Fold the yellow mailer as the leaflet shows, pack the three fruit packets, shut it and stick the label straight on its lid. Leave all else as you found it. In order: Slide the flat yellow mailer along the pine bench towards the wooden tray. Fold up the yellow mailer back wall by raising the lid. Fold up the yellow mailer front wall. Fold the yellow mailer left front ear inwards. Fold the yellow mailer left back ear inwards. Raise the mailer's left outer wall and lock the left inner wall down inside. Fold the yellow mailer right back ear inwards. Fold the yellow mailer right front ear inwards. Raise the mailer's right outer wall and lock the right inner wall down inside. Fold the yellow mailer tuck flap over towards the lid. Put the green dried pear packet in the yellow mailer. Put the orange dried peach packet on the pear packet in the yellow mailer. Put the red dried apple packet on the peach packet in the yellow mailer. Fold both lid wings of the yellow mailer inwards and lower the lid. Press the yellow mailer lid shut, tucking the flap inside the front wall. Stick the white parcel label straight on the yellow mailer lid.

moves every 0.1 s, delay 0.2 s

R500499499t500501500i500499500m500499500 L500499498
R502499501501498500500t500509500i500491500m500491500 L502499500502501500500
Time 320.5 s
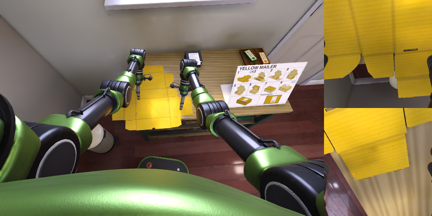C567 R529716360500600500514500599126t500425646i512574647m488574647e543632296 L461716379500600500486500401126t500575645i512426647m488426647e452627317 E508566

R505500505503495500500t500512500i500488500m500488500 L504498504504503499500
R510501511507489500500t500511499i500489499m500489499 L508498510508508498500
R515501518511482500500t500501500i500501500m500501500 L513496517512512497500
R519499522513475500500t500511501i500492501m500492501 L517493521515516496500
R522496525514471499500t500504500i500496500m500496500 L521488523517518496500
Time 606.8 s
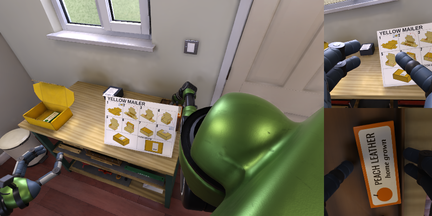C543 R528691451512598515596493471085t500449646i512552647m488550647e529626352 L403614314518498598595526483045t500532646i512470647m488470647e428658212 E448542

R516494494i500504500m500507499
R521496493500501498500t500498500i500497501
R523498492m500499500
R523499491500500499500
R523499491
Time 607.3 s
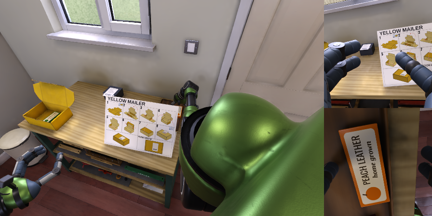C543 R534690449515598514595490470106t500438646i512561647m488561647e531628350 L403614314518498598595526483045t500532646i512470647m488470647e428658212 E448542

R523499491
R524498492
R523499492
R514498495500500499500
R498499499t500501500
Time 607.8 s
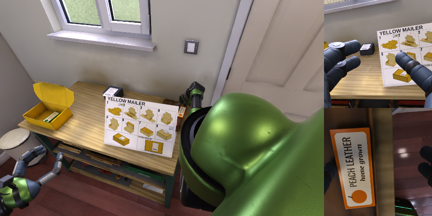C543 R543690446515598514595490470106t500438646i512561647m488561647e535629348 L403614314518498598595526483045t500532646i512470647m488470647e428658212 E448542

R482498504
R471498507
R468499508
R469500508
R474501507
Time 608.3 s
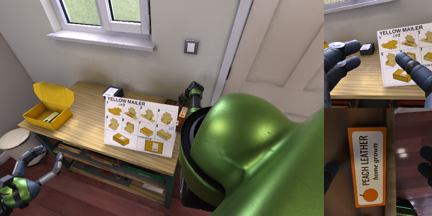C543 R538690448516598514595489470105t500439646i512561647m488561647e532628349 L403614314518498598595526483045t500532646i512470647m488470647e428658212 E448542

R483503504
R491504501
hold
Rt500499500
hold
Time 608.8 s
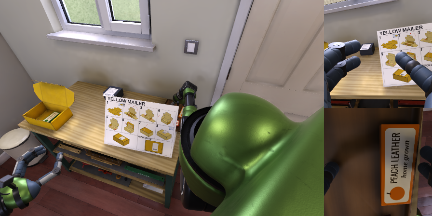C543 R531691450516598514595489470104t500439646i512561647m488561647e530627351 L403614314518498598595526483045t500532646i512470647m488470647e429658212 E448542

hold
R499502499499500499500
R499502499499500498500
Rt500498500
hold
hold
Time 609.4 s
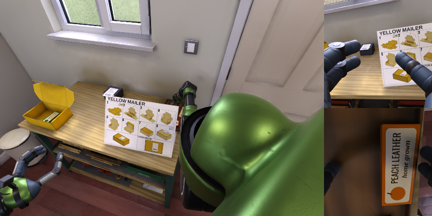C543 R531691451516598514595489470104t500439646i512561647m488561647e529626352 L403614314518498598595526483045t500532646i512470647m488470647e428658213 E448542

R498503499499500497500t500503500i500496500m500496500
R496503499498500495500t500511500i500489500m500488500
R494503500498500494500t500511500i500489500m500488500
R494503499498501494500t500512500i500489500m500488500
R495504499498501494500t500513500i500489500m500488500
R496504499498500494500t500513500i500488500m500488500
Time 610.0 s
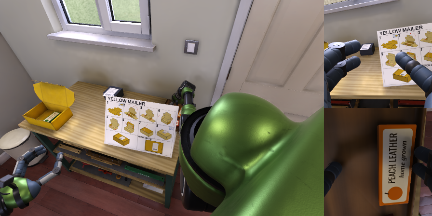C543 R529691451519597513595485471088t500446645i512551647m488550646e528624354 L403614314518498598595526483045t500532646i512470647m488470647e429658213 E448542

Rt500514501i500488500m500489500
Rt500512501i500495500m500495500
Rt500506501i500496500m500496500
Rt500505500m500498500
Ri500496500m500497500
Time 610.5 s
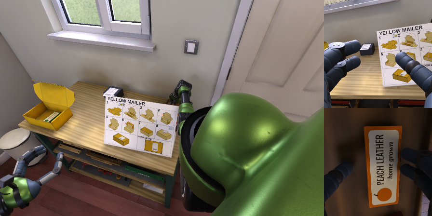C543 R528691452523597512594481471059t500461645i512537647m488536647e526623355 L403614314518498598595526483045t500532646i512470647m488470647e429658213 E448542

Rt500509499i500492499m500493499
Rt500515498i500488498m500488498
R502502497500502499500t500512498i500492498m500491498
R503499498501504502500t500502500i500501500m500499500
R505498497502505505500t500495501i500507501m500506501
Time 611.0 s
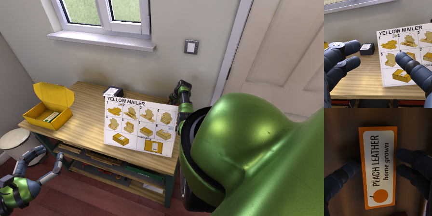C543 R528691452524597511594480471042t500470644i512528646m488529646e526623354 L403614314518498598595526483045t500532646i512470647m488470647e429658212 E448542

R506498497503506507500t500493501i500509501m500507501
R506499496503505509500t500493501i500508501m500507501
R504500495503503510500i500504500m500504500
R503501495503501508500i500501500
hold
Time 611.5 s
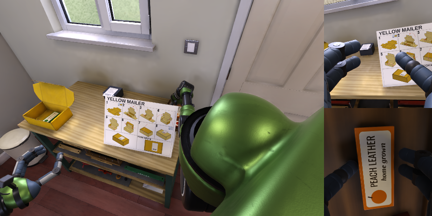C543 R529691451517598513593489464056t500463645i512536647m488536647e528627351 L403614314518498598595526483045t500532646i512470647m488470647e428658212 E448542

R501500497501500502500
Rt500501500
hold
R500499499
hold
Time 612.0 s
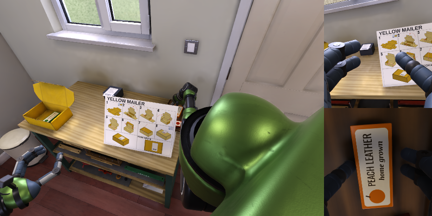C543 R530692450511598514593495464057t500463646i512537647m488537646e530629350 L403614314518498598595526483045t500532646i512470647m488470647e428658212 E448542

hold
Rt500504500i500496500m500496500
R499498499t500505500i500495500m500495500
Rt500505500i500495500m500495500
R499498499t500505500i500495500m500495500
Rt500505500i500495500m500495500
Rt500501500i500499500m500499500
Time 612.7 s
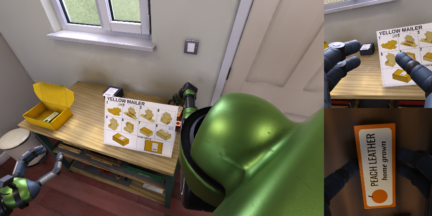C543 R529692450511598514593495464047t500468646i512532647m488532647e530629350 L403614314518498598595526483045t500532646i512470647m488470647e428658212 E448542

Rt500504499i500497499m500498499
Rt500507498i500494499m500495499
Rt500510497i500492498m500493498
Rt500509498m500494499
R500497498t500509498i500491498m500493499
R501493498
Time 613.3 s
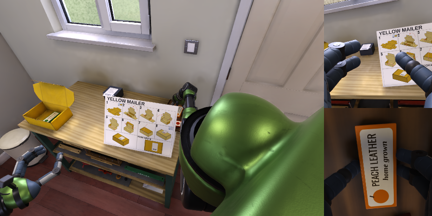C543 R529692450511598514593495464042t500471645i512530646m488529646e529629350 L403614314518498598595526483045t500532646i512470647m488470647e428658212 E448542

R502486498500500501500
R503476497
R504464497500501504500
R503451495499503507500
R502439493498504509500
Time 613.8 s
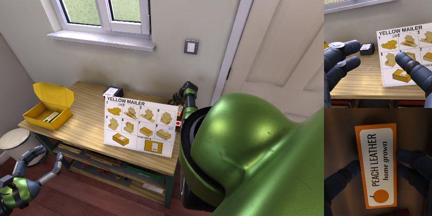C543 R530687450510598514593495464041t500471645i512530646m488529646e530629349 L403614314518498598595526483045t500532646i512470647m488470647e428658212 E448542

R500430491497504511500
R497425489497504510500
R494423487497504508500
R486424486498503505500
R478426485499503501500
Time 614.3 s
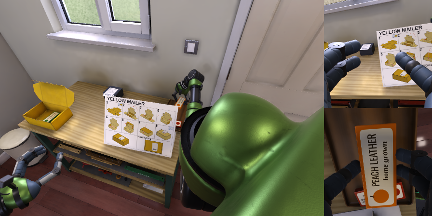C543 R529662447499599512591506459041t500471645i512530646m488529646e533627350 L403614314518498598595526483045t500532646i512470647m488470647e428658212 E448542

R468430486501504497500
R459434486503506494500
R450440487505507492500
R444444488507509491500
R441449489509509491500
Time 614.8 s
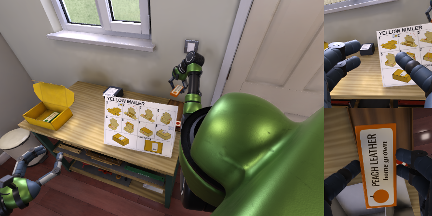C543 R519634442501599513588505453041t500471645i512530646m488529646e526624353 L403614314518498598595526483045t500532646i512470647m488470647e428658212 E448542

R441453489510510492500
R448460489510509494500
R459469490508507496500
R474479492505505497500
R487488495
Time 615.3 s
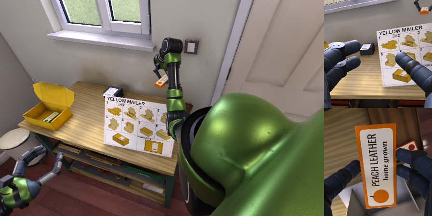C543 R495614439515596524582502442041t500471645i512530646m488529646e510622354 L403614314518498598595526483045t500532646i512470647m488470647e429658212 E448542

R495494497
R499497498501500500500
hold
hold
hold
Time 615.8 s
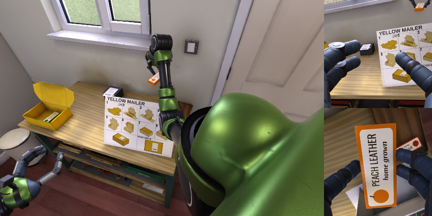C543 R492611438517595526580503441041t500471645i512530646m488529646e507622354 L403614314518498598595526483045t500532646i512470647m488470647e429658212 E448542

B504500504
B512500511
B521500520
B529501528
B537501536
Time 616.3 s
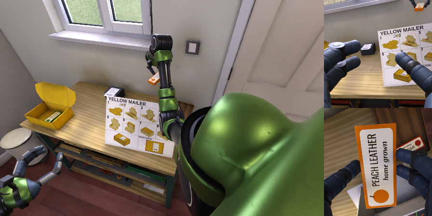C543 R491611438516595527580503441041t500471645i512530646m488529646e505622355 L403614314518498598595526483045t500532646i512470647m488470647e427659213 E448542

B543502542
B548502547
B552503551
B556503554
B557503556
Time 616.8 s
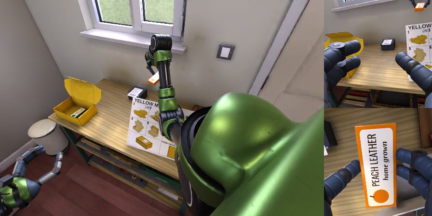C543 R491612438516595527580503441041t500471645i512530646m488529646e502622356 L403614314518498598595526483045t500532646i512470647m488470647e426658212 E448542

B558503557
B556503556
B554503553
B550502549
B546502544
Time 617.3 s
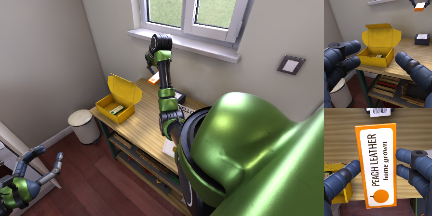C543 R492612437517595526580502441041t500471645i512530646m488529646e503622355 L403614313518498598595526483045t500532646i512470647m488470647e427658212 E448542

B539501539
B532501532
B524500524
B517500516
hold
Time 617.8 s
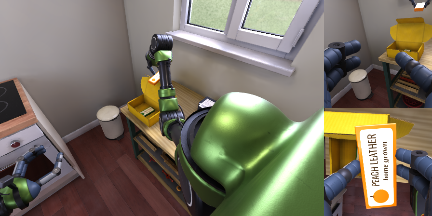C543 R492612437517595526580502441041t500471645i512530646m488529646e507622354 L404614313518498598595526483045t500532646i512470647m488470647e429658212 E448542

hold
hold
hold
hold
hold
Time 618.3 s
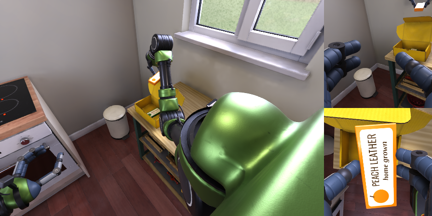C543 R492611438516595527580503441041t500471645i512530646m488529646e507622354 L404614314518498598595526483045t500532646i512470647m488470647e428659212 E448542

hold
hold
hold
hold
hold
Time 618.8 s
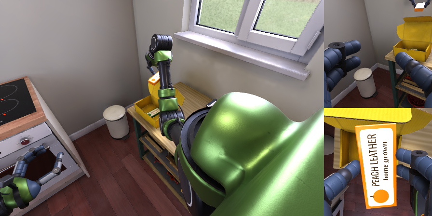C543 R492611438516595527580503441041t500471645i512530646m488529646e507622354 L403614314518498598595526483045t500532646i512470647m488470647e429658212 E448542

hold
R494506497500501499500
R488515496499501499500
R479533495498503498500
R472548495496504497500
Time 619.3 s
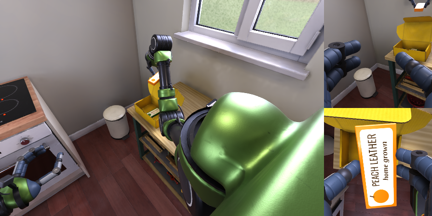C543 R490613437517595526580502440041t500471645i512530646m488529646e506623353 L403614314518498598595526483045t500532646i512470647m488470647e429658212 E448542

R467561496496506497500
R465567497496507497500
R469569501497508499500
R478570506497508500500
R494571516496508503500
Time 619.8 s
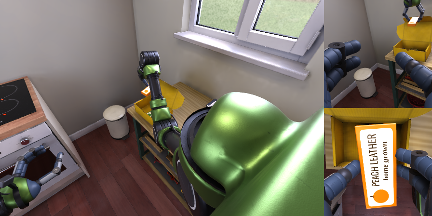C543 R478636437522596519575496434041t500471645i512530646m488529646e500630346 L403614314518498598595526483045t500532646i512470647m488470647e429658212 E448542

R508571523495508505500
R519569526496507507500
R522565523497506507500
R519559515498504506500
R512552508
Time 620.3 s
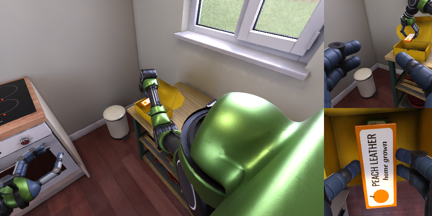C543 R480665445518598511568495427041t500471645i512530646m488529646e503632345 L403614314518498598595526483045t500532646i512470647m488470647e429658212 E448542

R506543503
R502534500
R502524499
R501515499
R501508499
